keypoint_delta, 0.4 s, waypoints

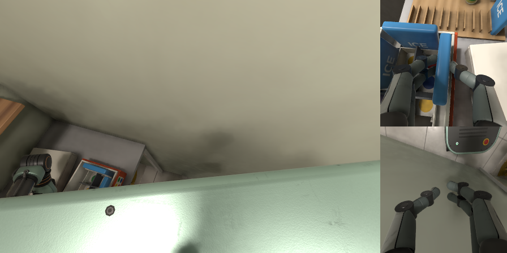R 225 832 92, -2 99 15, -99 0 -10, 12, tips 0 -15 146, 12 14 147, -12 14 147. L -588 769 -13, -11 74 -66, -97 5 23, 15, tips 0 16 144, 12 -16 146, -12 -17 146. Base. Camera 1686, 0 90 44, 100 0 0

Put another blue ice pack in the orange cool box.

R500500500505501501496500500t500500500i500500500m500500500 L501514500512500498484502504t500471483i500525488m500525488 B500500500
